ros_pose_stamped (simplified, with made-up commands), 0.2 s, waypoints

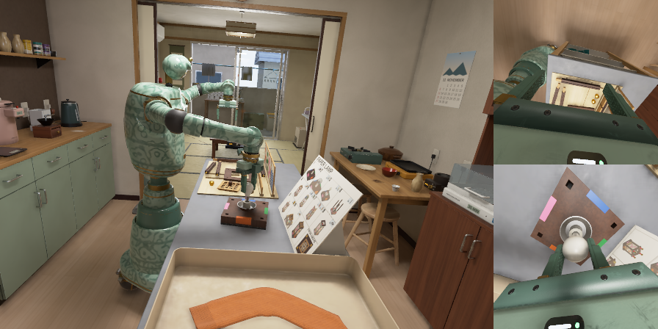R 504 -501 970, 0 0 -100, 73 68 0, 43. L 369 357 1122, 0 -1 -100, 100 -1 0, 110. Base. Camera 443 -1563 1405, 4 95 -30, 100 -2 7
right_pose: {position: {x: 0.5042, y: -0.5007, z: 0.9702}, orientation: {x: 0.401, y: 0.916, z: -0.002, w: 0.001}}
right_gripper: {position: 0.0430}
left_pose: {position: {x: 0.3685, y: 0.3570, z: 1.1222}, orientation: {x: 0.710, y: 0.704, z: -0.004, w: 0.004}}
left_gripper: {position: 0.1100}
base: {forward: 0.0000, left: 0.0000, turn_left: 0.000}

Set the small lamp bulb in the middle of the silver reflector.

right_pose: {position: {x: 0.5052, y: -0.5012, z: 0.9672}, orientation: {x: 0.359, y: 0.933, z: -0.001, w: 0.000}}
right_gripper: {position: 0.0370}
left_pose: {position: {x: 0.3685, y: 0.3570, z: 1.1221}, orientation: {x: 0.710, y: 0.704, z: -0.004, w: 0.004}}
